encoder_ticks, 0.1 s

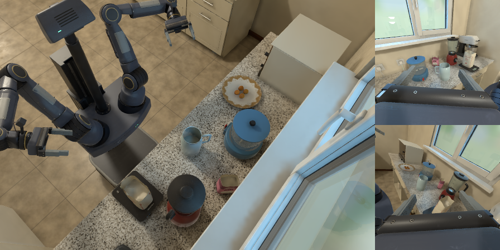R joints 11 -41 -23 109 40 86 73, 234 -286 430, 68 68 -28, 72 -54 43, 110. L joints 9 -34 -55 98 44 96 75, 189 433 401, 84 -52 -16, -54 -83 -14, 110. Torso joints 507. Camera 810 -320 1364, -27 38 -89, 76 65 4
2169,1577,1786,3286,2508,3021,2877,110,2148,1656,1427,3166,2544,3136,2899,110,507

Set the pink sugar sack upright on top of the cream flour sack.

2169,1577,1786,3286,2507,3021,2877,110,2168,1666,1484,3228,2565,3068,2884,110,507
